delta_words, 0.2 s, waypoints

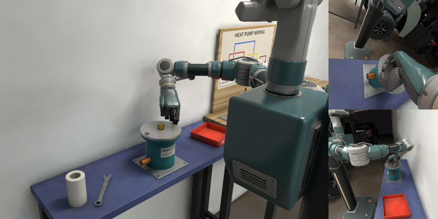R 47 473 1020, 1 100 -6, 15 -6 -99, 2, tips 18 34 106, 19 58 108, 7 45 62, -10 43 56, -22 41 51. Camera 1407, 1 38 93, 100 -2 0

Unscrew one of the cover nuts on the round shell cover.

R down 3 away 3 tipaway 1 cw 38 open 6t500495500i500504500m500500500r500499501l500500500
